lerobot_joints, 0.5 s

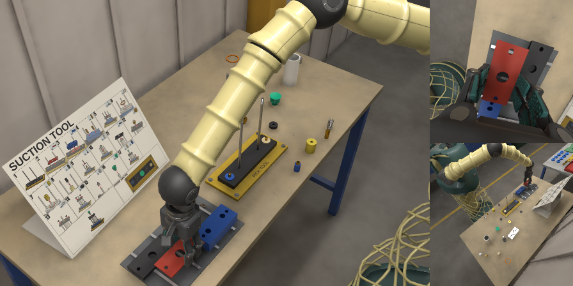R joints 115 -14 37 73 -38 -50 -6, 781 232 86, 1 0 -100, 88 -47 1, 55. Torso joints 630. Base. Camera 602 854 1058, 12 -71 -69, -99 -17 1
{"j1.pos": 114.7, "j2.pos": -14.0, "j3.pos": 37.3, "j4.pos": 73.4, "j5.pos": -38.3, "j6.pos": -50.1, "j7.pos": -6.3, "grip.pos": 49, "t1.pos": 629.7, "forward.pos": 0.0, "left.pos": 0.0, "turn_left.pos": 0.0}

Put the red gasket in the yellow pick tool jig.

{"j1.pos": 124.5, "j2.pos": -5.8, "j3.pos": 37.7, "j4.pos": 86.5, "j5.pos": -37.6, "j6.pos": -49.2, "j7.pos": -7.5, "grip.pos": 41, "t1.pos": 629.7, "forward.pos": 0.1, "left.pos": 0.0, "turn_left.pos": 0.0}
